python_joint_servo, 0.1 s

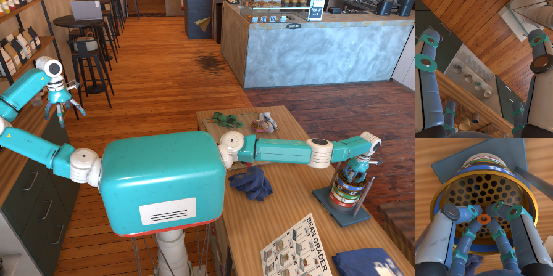R joints 114 137 -134 46 -76 82 -13, -11 -845 188, 1 0 -100, -51 86 0, 11, tips 0 -12 122, 12 0 122, 0 12 122, -12 0 122. L joints 102 92 -61 108 -57 115 -42, 333 374 462, 0 0 -100, 0 -100 0, 126, tips 0 73 123, 73 0 123, 0 -73 123, -73 0 123. Torso joints 538. Base. Camera -755 15 1073, 79 -18 -59, -21 -98 2
right.servo_j([1.987, 2.384, -2.341, 0.810, -1.322, 1.425, -0.226])
right.gripper.move(0.011)
right.move_thumb(0.000, -0.012, 0.122)
right.move_index(0.012, 0.000, 0.122)
right.move_middle(0.000, 0.012, 0.122)
right.move_ring(-0.012, 0.000, 0.122)
left.servo_j([1.788, 1.608, -1.070, 1.886, -0.998, 2.000, -0.737])
left.gripper.move(0.126)
left.move_thumb(0.000, 0.073, 0.123)
left.move_index(0.073, 0.000, 0.123)
left.move_middle(0.000, -0.073, 0.123)
left.move_ring(-0.073, 0.000, 0.123)
torso.move(0.538)
base.move(0.000, 0.000, 0.000)

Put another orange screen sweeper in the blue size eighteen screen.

right.servo_j([2.006, 2.382, -2.365, 0.799, -1.320, 1.417, -0.230])
right.gripper.move(0.000)
right.move_thumb(0.000, -0.001, 0.116)
right.move_index(-0.005, -0.002, 0.112)
right.move_middle(0.000, -0.003, 0.114)
right.move_ring(0.005, -0.002, 0.112)
left.servo_j([1.789, 1.605, -1.070, 1.886, -0.998, 2.001, -0.734])
